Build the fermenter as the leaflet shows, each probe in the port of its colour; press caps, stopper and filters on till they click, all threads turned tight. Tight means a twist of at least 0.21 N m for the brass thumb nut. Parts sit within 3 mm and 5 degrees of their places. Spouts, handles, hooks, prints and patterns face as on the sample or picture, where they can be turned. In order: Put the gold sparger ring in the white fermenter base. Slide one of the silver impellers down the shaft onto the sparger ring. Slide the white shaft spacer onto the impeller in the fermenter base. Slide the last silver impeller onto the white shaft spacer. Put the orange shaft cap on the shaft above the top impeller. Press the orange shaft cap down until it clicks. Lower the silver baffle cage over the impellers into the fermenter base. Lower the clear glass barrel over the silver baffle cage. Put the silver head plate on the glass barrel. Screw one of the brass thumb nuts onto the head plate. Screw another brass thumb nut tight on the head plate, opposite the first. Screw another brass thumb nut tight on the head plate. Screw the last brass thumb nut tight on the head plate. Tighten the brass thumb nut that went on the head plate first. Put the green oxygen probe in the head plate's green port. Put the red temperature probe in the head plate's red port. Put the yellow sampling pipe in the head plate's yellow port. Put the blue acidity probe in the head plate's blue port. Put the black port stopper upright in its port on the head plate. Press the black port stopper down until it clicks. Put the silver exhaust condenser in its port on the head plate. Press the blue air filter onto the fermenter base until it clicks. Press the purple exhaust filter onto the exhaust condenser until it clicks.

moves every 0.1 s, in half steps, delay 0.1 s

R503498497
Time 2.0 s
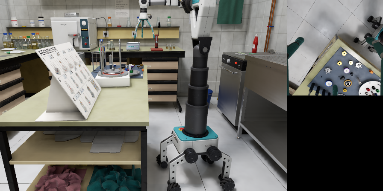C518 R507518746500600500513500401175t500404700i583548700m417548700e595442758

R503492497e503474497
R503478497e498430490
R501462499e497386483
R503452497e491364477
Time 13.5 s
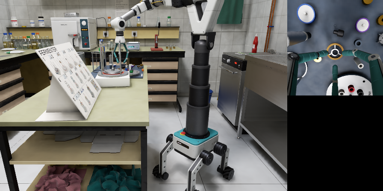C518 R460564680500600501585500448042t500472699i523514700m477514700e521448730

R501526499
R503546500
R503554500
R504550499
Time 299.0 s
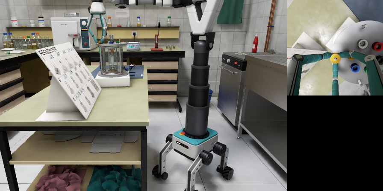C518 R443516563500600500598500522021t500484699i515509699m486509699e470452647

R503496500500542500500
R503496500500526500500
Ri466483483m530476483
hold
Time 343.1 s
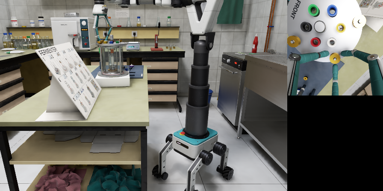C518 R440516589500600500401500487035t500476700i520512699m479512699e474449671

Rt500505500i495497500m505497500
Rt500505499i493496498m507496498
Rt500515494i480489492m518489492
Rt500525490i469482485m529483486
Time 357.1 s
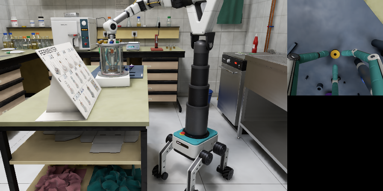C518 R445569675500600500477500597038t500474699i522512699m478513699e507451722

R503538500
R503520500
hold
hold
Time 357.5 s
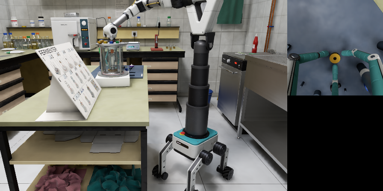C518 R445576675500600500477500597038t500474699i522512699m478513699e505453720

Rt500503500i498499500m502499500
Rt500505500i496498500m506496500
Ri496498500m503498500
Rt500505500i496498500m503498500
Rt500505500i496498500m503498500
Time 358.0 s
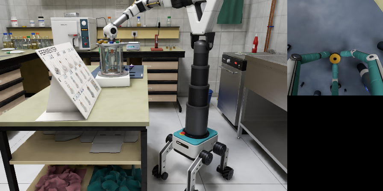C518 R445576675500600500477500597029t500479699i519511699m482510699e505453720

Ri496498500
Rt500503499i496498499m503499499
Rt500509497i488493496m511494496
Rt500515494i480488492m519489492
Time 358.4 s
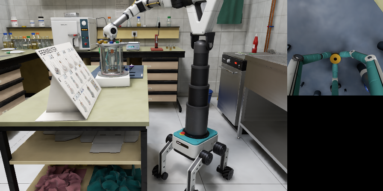C518 R445576675500600500477500597025t500482700i516510700m483510699e505453720

Rt500517494i478487491m522487491
Ri479487491
Rt500515495
hold
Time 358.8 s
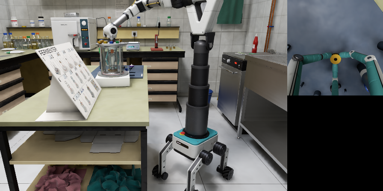C518 R445576675500600500477500597022t500484698i515510699m484509699e505453720

hold
R504482499
R506464494500498500500
R507430482500490500500
R511400466500480500500
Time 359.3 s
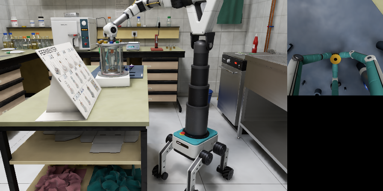C518 R445573675500600500477500597021t500484698i515510699m484509699e505452721

R516378440500466500500
R521366418500454500500
R527368398499442499500
R530374386500434497500
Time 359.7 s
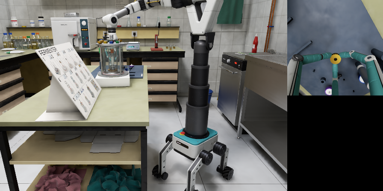C518 R447554665500600500458500591021t500484698i515510699m484509699e508450723

R532382378500428497500t500514495i480486490m522489491
R532388372499424499500
R532394367499422499500
R535400364499420499500
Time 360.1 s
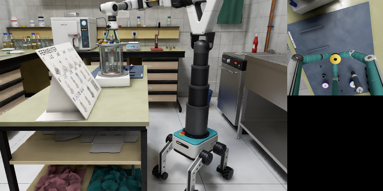C518 R452536646501600499426501567021t500484698i515509699m485509698e503450719

R536404359499420499500
R538406358499418499500
R536408357499416499500
R538412355497416500500
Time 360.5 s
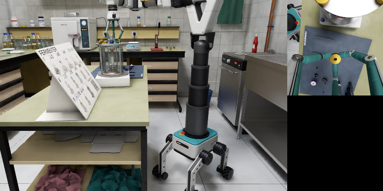C518 R457520623502600499404502528021t500483698i515508698m485509698e492452707

R538416352496414499500i479488491m520488492
R539420351496414499500
R537426350497412500500
R540434347497410500500
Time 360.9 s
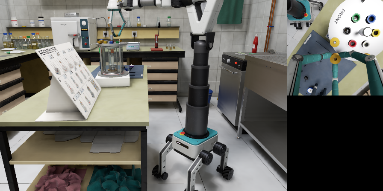C518 R462507599503600499402503480021t500484698i515509698m485509698e480452687

R542448342496408501500
R542464342494408500500
R536504359494418500500
R530538386497434500500
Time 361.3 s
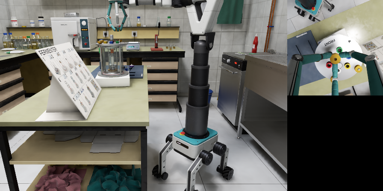C518 R468499574504600499425502434021t500484698i515509698m485509698e472451663

R520556428497456500500
R511552463e498470487
R507534487
R503514500499498501500
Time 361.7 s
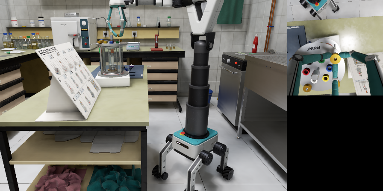C518 R471508561504600499444502417021t500484698i515509698m485509698e470452649

hold
hold
hold
hold
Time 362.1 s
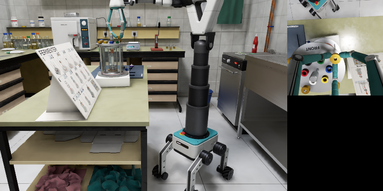C518 R471509561504600498444501417021t500484698i515509698m485509698e470448651

R506498500500492503500
R504502499501482504500
R506508497502470507500
R506512497503466508500
R506516500503474506500
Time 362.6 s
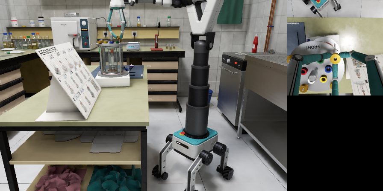C518 R471510561502600499451500413021t500484698i515509698m485509698e470448650

R506518500
R503522500
R503522500
R504516499i480486491m522489491
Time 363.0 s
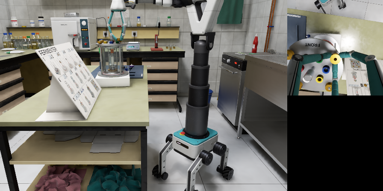C518 R471513561500600500461500408021t500484698i515509698m484509698e470448649

hold
hold
R506498500
hold
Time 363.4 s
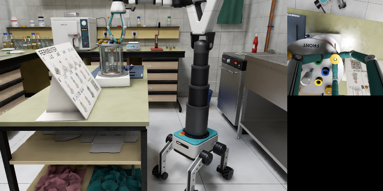C518 R470515561500600500461500408021t500483698i515508698m484509698e470450649

hold
R506498500500510500500
R504498499500524500500
R504496499500550500500
R504496499500576500500
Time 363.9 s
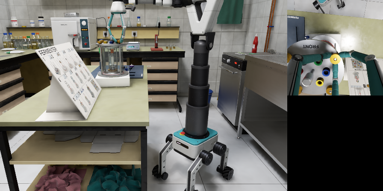C518 R470515561500600500454500411021t500483698i515508698m485509698e470450649

R506496497500604500500i479488492m521487492
R506496497500626500500e500496503
R503496497500638500500
R503496497500644500500
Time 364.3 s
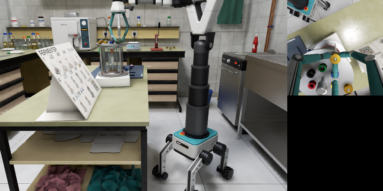C518 R470515561500600500413500450022t500483698i515508698m485509699e470450649

R503498497500646500500
R503498497500648500500
R501498499500648500500
R501498499500648500500
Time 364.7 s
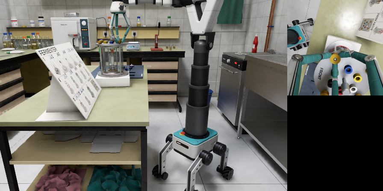C518 R470515561501600500404501529021t500483698i515508698m484509699e470450649

R501498499501648501500e500498506
R501498499501648501500
R501496499501648501500
R500498500499648501500
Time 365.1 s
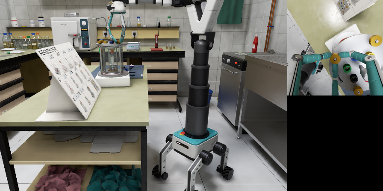C518 R470515561501600500456500590022t500483698i515508699m484509699e470449649

R501498501499648501500
R501498501499648501500
R501498501500648500500e500498506
R501498501500648500500
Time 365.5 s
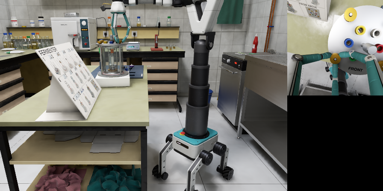C518 R470515561500600499536500593022t500483698i515508699m485509699e470450650

R501498501500648500500
R503498503500648500500t500514496i479488492m521487491
R503498503500648500500
R504498501500648500500
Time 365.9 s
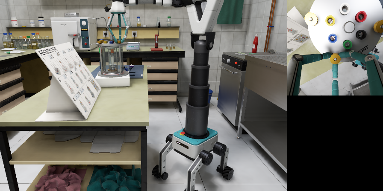C518 R470515561500600499593500537022t500483698i515509699m484509699e470450650

R504498501500648500500e500498503
R504498501500648500500
R504498501500648500500
R504498501501644499500
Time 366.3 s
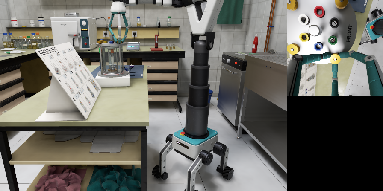C518 R470515561500600499590500456022t500483699i515509699m484508699e470450650

R506498500501632499500
R506498500500616500500
R506498500500588500500e500498500
R506498500500560500500
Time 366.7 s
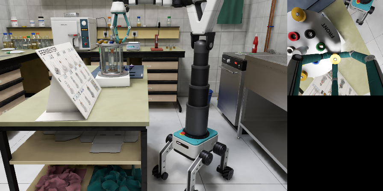C518 R470515561500600500539500408022t500483699i515509699m484508699e470450650

R504498501500532500500
hold
hold
R504498501500502500500
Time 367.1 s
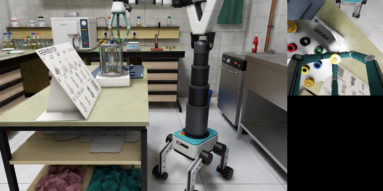C518 R470515561500600500520500402022t500483699i515509699m484508699e470449650

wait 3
Rt500507498i490494496m512494496
Rt500499500i500500501m500500501
Ri501500500m499500500
Rt500498500i501500500m499500500
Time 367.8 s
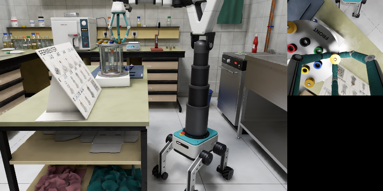C518 R470515561500600500519500402024t500482699i515510699m483509699e470449650

R504498499t500498500i502501499m499501499
Rt500497500i502501500m498501500
Ri503501500
Rt500498500i502501500
R503498500500494500500t500498500i502501500m499501500
R503498500500484500500i502501500
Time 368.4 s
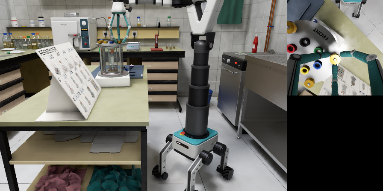C518 R471515561500600500519500402031t500478699i519511699m480511699e470449650

R503498500500464500500t500498500m499501500
R503496500500438500500t500499501
R503496500500410500500t500499501
R503496500500384500500
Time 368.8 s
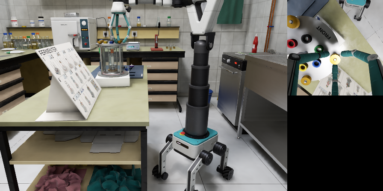C518 R471516561500600500535500406035t500476699i520512699m479512699e470450650

R503498500500366500500
R503498500499358501500e500494503
R504498499499354501500
R504496499499352501500
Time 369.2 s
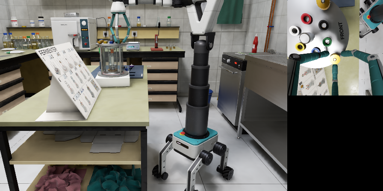C518 R471516562501600500586499450035t500476700i521512699m479512699e470450650

R504496499500352500500
R501496499500352500500
R501498499500352500500
R503498500499352501500
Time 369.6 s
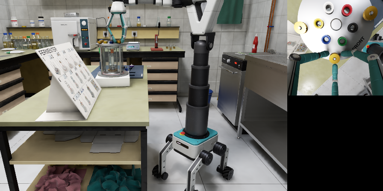C518 R471515561501600500596499529035t500476700i521512699m479512699e470449650

R503498500499352501500
R503498500499352501500
R503498500500354500500e500496503
R504496499500354500500
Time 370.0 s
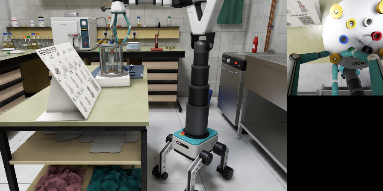C518 R470515561500600500543500590035t500476700i521512699m479512699e470450650

R504496499500352500500
R504498499500352500500
R503498500499352501500
R503498500499352501500
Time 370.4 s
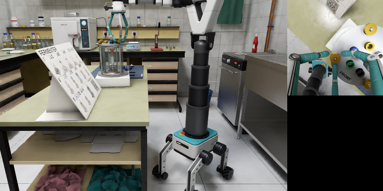C518 R470515561501600500463500593035t500476700i521512699m479512699e470449650

R503496500500352500500
R503496500500352500500
R504496499500352500500e500496500
R504498499500352500500
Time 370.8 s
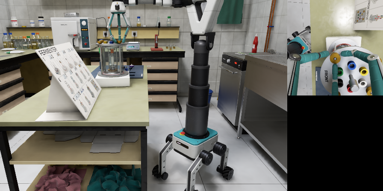C518 R470515561500600500407500536035t500476700i521512699m479512699e470450649

R504496499500354500500
R503498500500354500500
R503498500500362500500
R503498500500374500500
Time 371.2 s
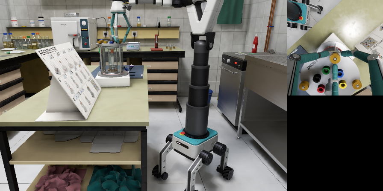C518 R470515561500600500410500457035t500476700i521512699m479512699e470449649

R503498500500398500500
R503496500500426500500
R503498500500454500500t500506500i497498501m504498501
hold
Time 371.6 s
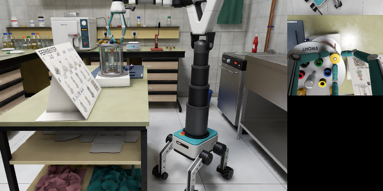C518 R470515561500600500452500412035t500476700i521512699m479512699e470450649

Rt500506500i496498500m504498500
Rt500504500i495497500m505498500
Rt500505498i494497498m506497498
Rt500510496i488493495m513493495
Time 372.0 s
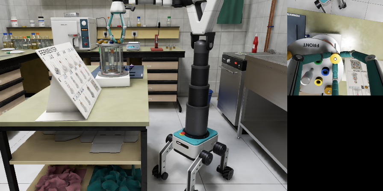C518 R470515561500600500461500408025t500482700i517510700m484510700e470450649

Rt500513495i484491493m517490493
Rt500513496
R504496499499506501500t500513496i484491494m516490494
R504496499499516501500
R504496499500536500500t500514496i483491494m516489494
R503496497500562500500m517489493e500496500
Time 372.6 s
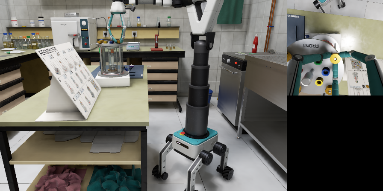C518 R470515561500600500457500410022t500483699i516509699m485509699e470450650

R503496497500590500500t500514495i482491493
R503496497500616500500t500515495i482490493m518488492
R504496499500634500500t500516495i481490493m519488492
R503496500500644500500t500518494i480489492m521487491
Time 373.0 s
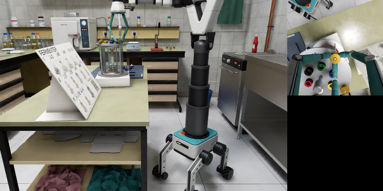C518 R470515561500600500419500442022t500483699i515509699m485508699e470450649

R503496500500646500500e500498503
R503496500501648501500
R503496500500648500500t500517494
R503496500500648500500
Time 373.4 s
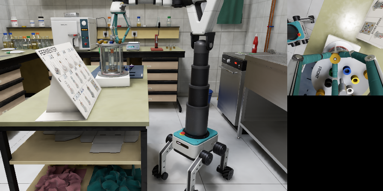C518 R470515561500600500402500519022t500483699i515509699m485508699e470450649

R503496500500648500500
R503496500500648500500
R503496500501648501500e500498506
R503496500501648501500
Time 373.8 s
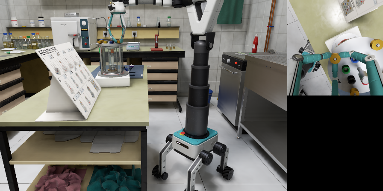C518 R470515561501600500447500585022t500483699i515509699m485508699e470450650

R503496500501648501500
R503496500500648500500
R503496500500648500500
R503496500500648500500i480487492e500498503
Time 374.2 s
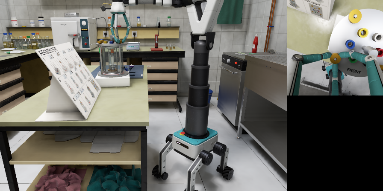C518 R470516561501600500527500596022t500483699i515509699m485509699e470450650

R503496500500648500500
R503496500501648501500
R503496500501648501500
R503496500500648500500
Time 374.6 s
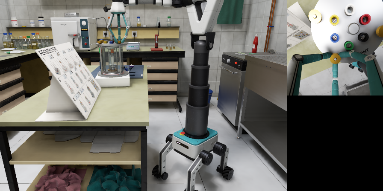C518 R470516561500600500589500546022t500483699i515509699m485509699e470450650

R504496499500648500500e500498503
R503496500500648500500
R504496499500646500500i479488491m521485491
R504496499500646500500
